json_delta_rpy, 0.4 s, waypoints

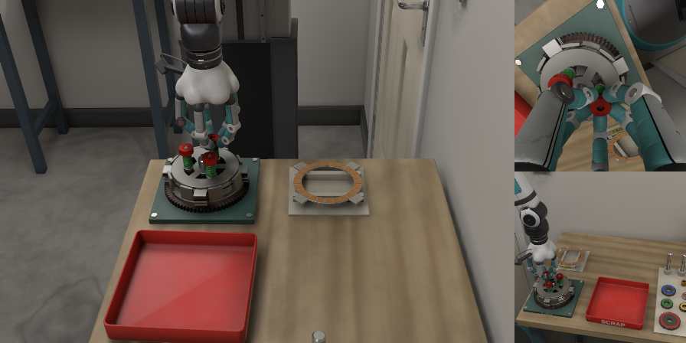R 451 5 953, 0 0 -100, -11 99 0, 20, tips 0 -18 146, 18 -6 147, 10 15 147, -10 14 146, -17 -5 146. Base. Camera 1372 173 1562, -80 -8 -59, -7 100 -5

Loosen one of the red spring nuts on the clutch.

{"arm": {"position": {"x": -1.1, "y": 0.1, "z": 0.3}, "rotation": {"roll": 0.3, "pitch": -0.3, "yaw": 48.7}, "grip": 0.03, "thumb": {"thumb_x": 0.0, "thumb_y": 15.6, "thumb_z": -8.7}, "index": {"index_x": -22.7, "index_y": 6.1, "index_z": -13.8}, "middle": {"middle_x": -11.0, "middle_y": -21.0, "middle_z": -14.0}, "ring": {"ring_x": 13.6, "ring_y": -17.1, "ring_z": -13.8}, "little": {"little_x": 21.9, "little_y": 7.5, "little_z": -13.9}}, "base": {"forward": 0.0, "left": -0.1, "turn_left": 0.0}}
